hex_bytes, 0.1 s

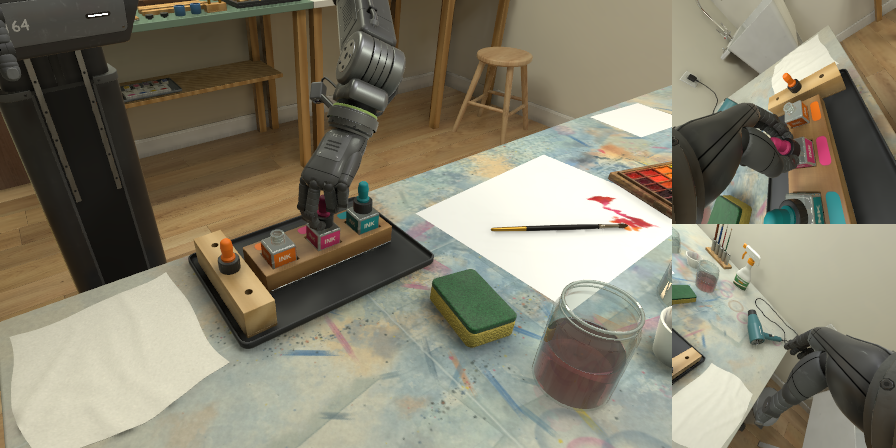R -251 94 352, 0 100 0, 63 0 -77, 81, tips 13 -10 103, 18 89 104, 3 90 105, -11 90 102, -24 88 86. L -19 363 538, 1 100 2, 54 -2 84, 19, tips 13 -24 104, 20 -55 105, 5 -56 105, -8 -34 48, -18 -34 43. Base. Camera 442, 0 57 82, 100 1 0

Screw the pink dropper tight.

7FB8038038008008000008008008008008008008008008008008008008008008007FA7F78028087F8885F18800800800800800800800800800800800800800800800800800800
